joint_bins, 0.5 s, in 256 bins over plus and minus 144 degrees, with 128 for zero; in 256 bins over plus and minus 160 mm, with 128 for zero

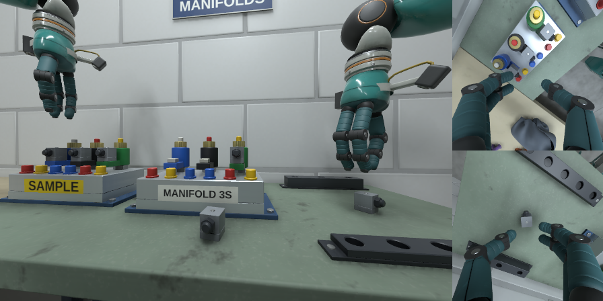R joints 123 78 -77 112 107 -91 -60, 469 -204 86, 0 1 -100, -53 85 1, 37, tips 0 -27 146, 12 26 146, -12 26 147. L joints 130 98 -76 96 -70 109 -110, 462 397 194, 1 0 -100, -77 -63 -1, 45, tips 0 31 145, 12 -31 147, -12 -31 146. Torso joints 370. Base. Head 6 0. Camera 183 9 105, 99 10 0, 10 -99 0

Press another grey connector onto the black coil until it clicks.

126 128 127 129 126 130 128 74 128 128 128 128 128 128 128 128 128 128 128 128 128 128 128 128 92 128 128 128 128 128 128 128 128 128 128 128 128 128 128 128
